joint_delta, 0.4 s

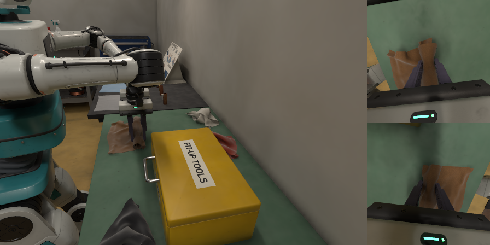R joints 91 7 -110 95 89 -70 10, 391 21 25, 0 0 -100, -98 20 0, 40. L joints 92 38 -112 107 -95 70 148, 421 160 25, 0 1 -100, 98 -20 0, 36. Torso joints 363. Base. Camera 215 -765 511, 40 79 -46, 90 -43 3

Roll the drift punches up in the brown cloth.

R506503507501507493496495 L507502506500509508495494 B500500500
